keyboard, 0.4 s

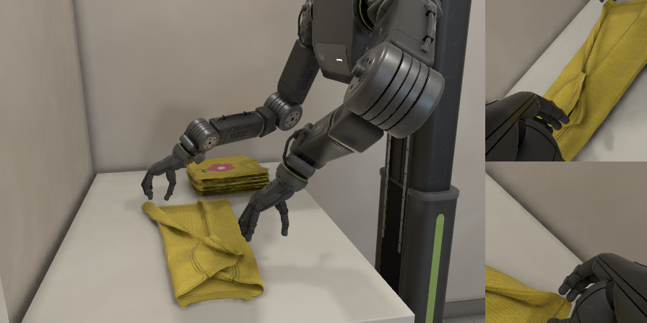R -232 415 1117, -17 99 -3, -97 -17 -16, 29, tips 13 19 104, 18 60 105, 4 60 105, -10 60 102, -23 62 92. L 42 390 830, 6 100 0, 100 -6 -2, 59, tips 13 -6 105, 17 -77 106, 3 -77 105, -11 -78 102, -23 -76 91. Base. Camera 464, -1 28 96, 100 2 0

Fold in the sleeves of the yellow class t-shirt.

R> d2 r1 s1 i2 l9 z11 thumb 0 -5 0 index 0 6 0 middle 0 5 0 ring 0 6 0 little 0 6 0 L> a12 r8 s11 e2 j2 x4 thumb 0 -1 -1 index 0 3 -1 middle 0 3 0 ring 0 3 0 little -1 1 1
